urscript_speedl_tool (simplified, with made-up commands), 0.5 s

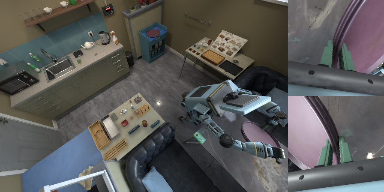R 948 1200 53, 16 98 15, -76 22 -62, 15. L 1195 1314 263, -62 62 -49, -48 -79 -39, 15. Base. Camera 2222, -9 86 50, 99 10 0

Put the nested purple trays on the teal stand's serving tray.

right: speedl(in_tool([0.000, 0.000, 0.000, 0.01, 0.00, -0.01]), a=5)
right: rq_move(255)
left: speedl(in_tool([0.000, 0.000, 0.000, 0.00, 0.00, 0.00]), a=5)
left: rq_move(255)
set_base([-0.232, 0.019, 0.410])
